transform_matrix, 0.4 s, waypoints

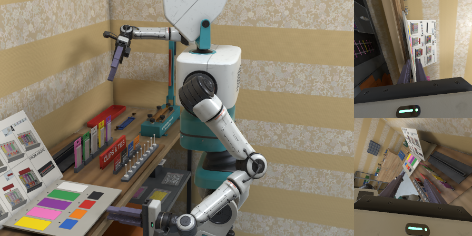R 498 -213 1151, -1 85 -53, 38 -49 -79, 78. L 301 384 832, 100 -9 -1, 1 0 100, 16. Base. Camera -162 1564 1623, 19 -92 -34, -98 -21 1
right matrix: 0.925 0.380 -0.006 0.498 0.206 -0.487 0.849 -0.213 0.320 -0.786 -0.529 1.151; gripper: 0.078
left matrix: 0.094 0.008 0.996 0.301 0.996 0.000 -0.094 0.384 0.000 1.000 -0.008 0.832; gripper: 0.016
base: 0.000 0.000 0.000

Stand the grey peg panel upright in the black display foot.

left matrix: 0.094 0.000 0.996 0.351 0.996 0.000 -0.094 0.380 0.000 1.000 0.000 0.827
